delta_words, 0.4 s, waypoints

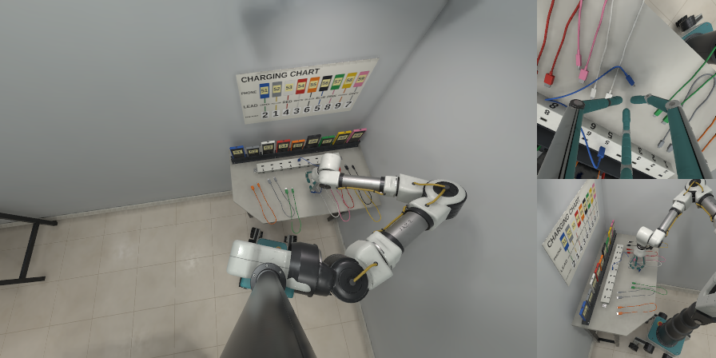R 232 1039 373, -6 100 6, -97 -5 -25, 18, tips 0 -16 200, 13 8 199, -14 8 199. Base. Camera 1098, 0 93 36, 100 0 0

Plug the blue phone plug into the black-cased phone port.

R right 20 down 1 near 30 ccw 34 tipleft 1 open 1t500501499i500500500m500500500 B500500500
